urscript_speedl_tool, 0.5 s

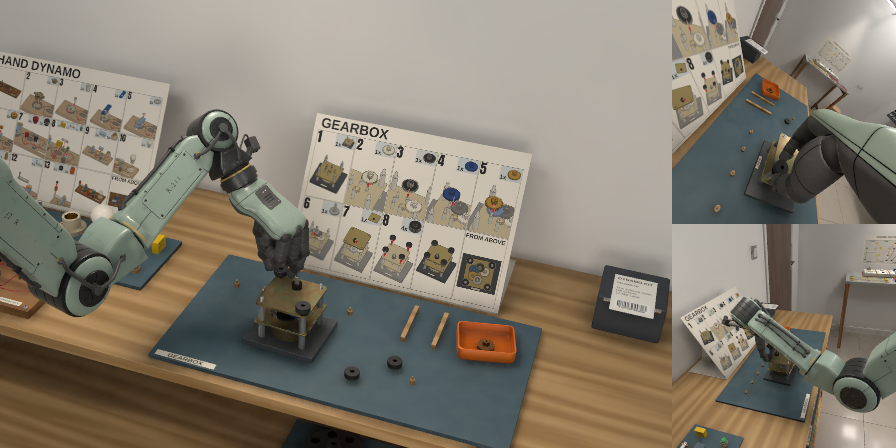R -53 963 1400, 2 100 -1, 86 -2 -51, 12, tips 19 35 148, 21 78 150, 8 54 76, -14 51 68. Camera 1944, 2 53 85, 100 -4 0

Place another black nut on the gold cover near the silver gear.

speedl(in_tool([-0.001, -0.003, 0.000, 0.02, 0.02, -1.38]), a=5)
rq_move(222)
set_thumb([0.000, -0.005, 0.000])
set_index([-0.001, 0.006, -0.001])
set_middle([0.000, 0.000, 0.000])
set_ring([0.000, 0.000, 0.000])
